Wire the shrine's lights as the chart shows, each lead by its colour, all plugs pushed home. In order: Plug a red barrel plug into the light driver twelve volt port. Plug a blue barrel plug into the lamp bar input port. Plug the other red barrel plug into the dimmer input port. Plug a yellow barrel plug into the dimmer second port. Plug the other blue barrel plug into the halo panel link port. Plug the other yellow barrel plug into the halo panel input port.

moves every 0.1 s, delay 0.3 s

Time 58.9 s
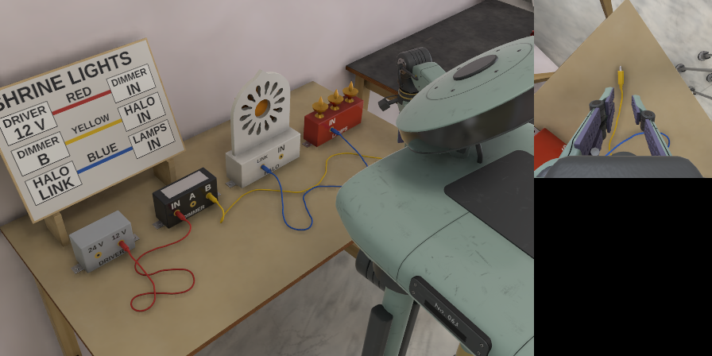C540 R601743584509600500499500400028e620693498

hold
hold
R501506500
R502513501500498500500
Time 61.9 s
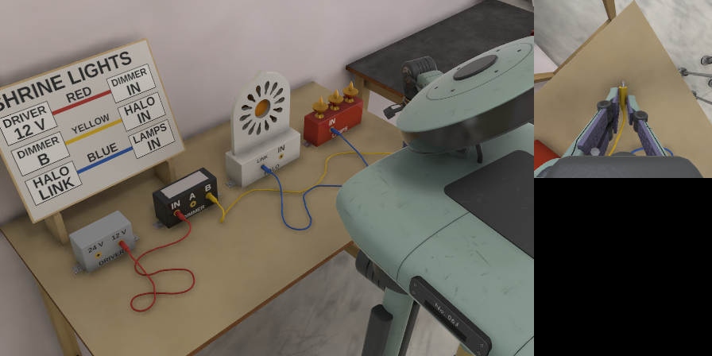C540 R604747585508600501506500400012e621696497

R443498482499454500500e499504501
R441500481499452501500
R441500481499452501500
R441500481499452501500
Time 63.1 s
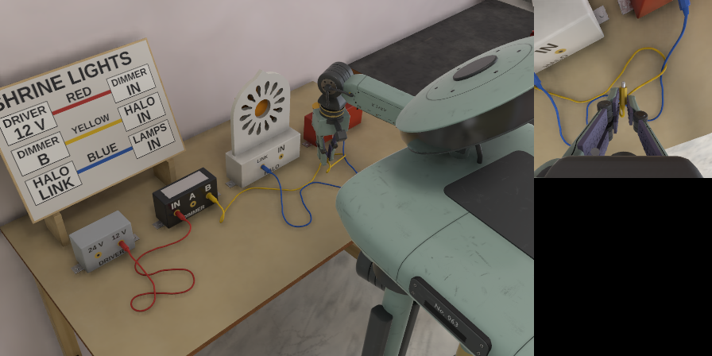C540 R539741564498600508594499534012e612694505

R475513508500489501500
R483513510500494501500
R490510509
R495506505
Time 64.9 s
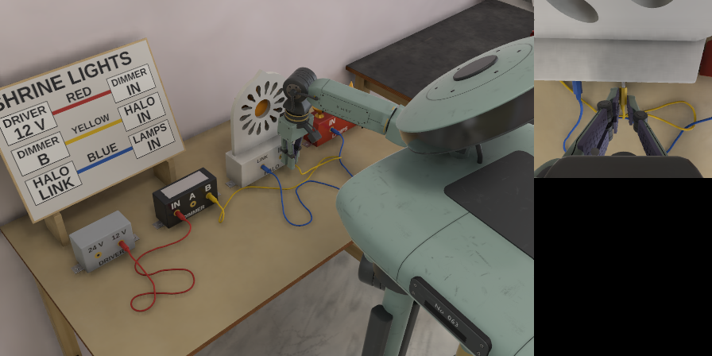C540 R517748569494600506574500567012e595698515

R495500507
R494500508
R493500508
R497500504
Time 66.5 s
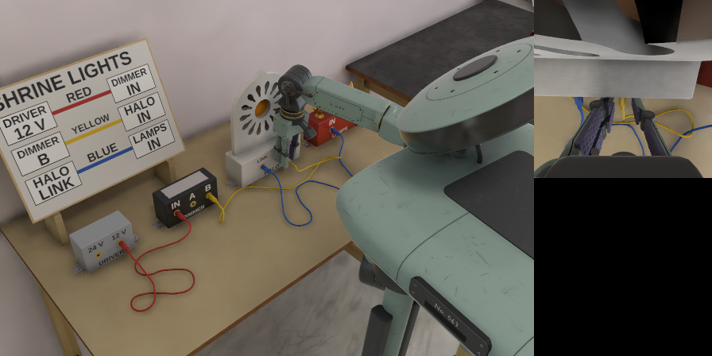C540 R515748572495600506574500567028e591697516

R504484495500500500532
R507476492
R510475488e512491494
R516473482e520491490
R522473475500500500500e526492487
R529470468e532488482
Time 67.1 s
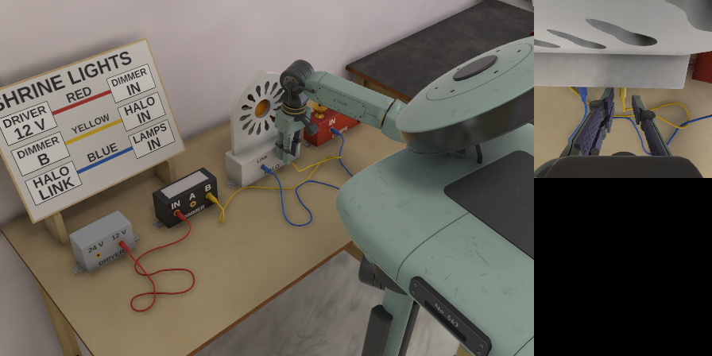C540 R516743570494600506574500567031e593695515

R533468464
R533469463
R531471465
R524477472e525480476
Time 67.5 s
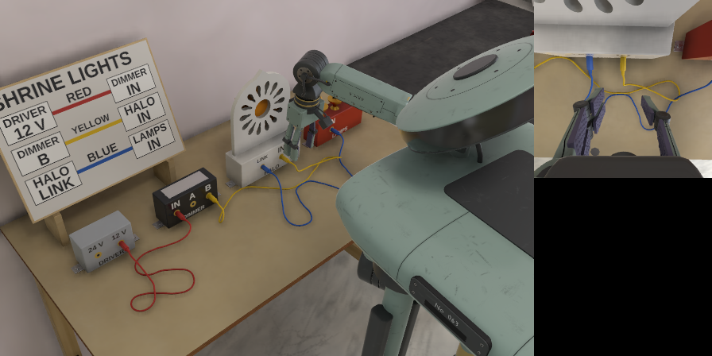C540 R525731561494600507574500567060e603691510

R520482477e520476477
R514488484e513484484
R509492490e509494490
R504496495
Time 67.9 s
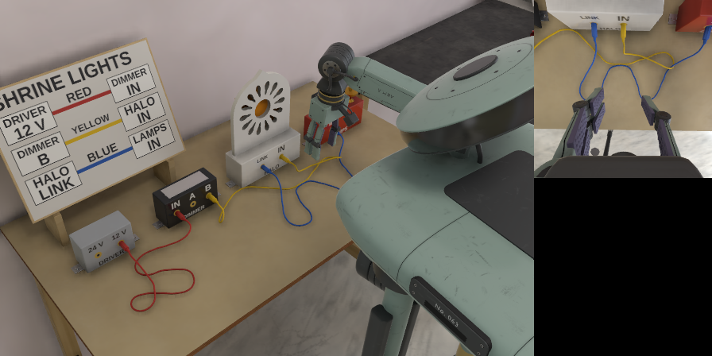C540 R537719547494600507574499567060e616684500

hold
hold
hold
hold
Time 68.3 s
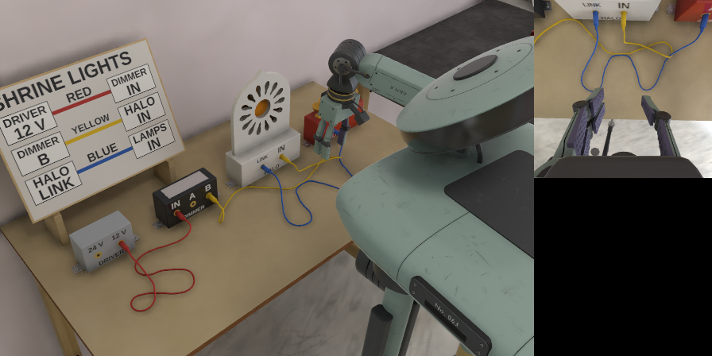C540 R541716542494600507574500567060e620680495

hold
hold
hold
hold
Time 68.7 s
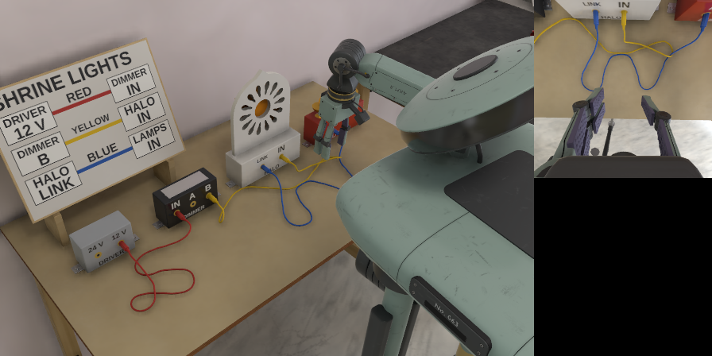C540 R541716542495600506574500567060e620680495

hold
hold
hold
hold
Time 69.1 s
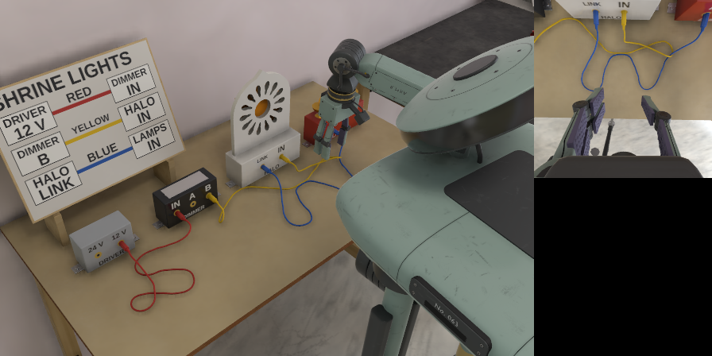C540 R541716542495600506574500567060e620680495

done
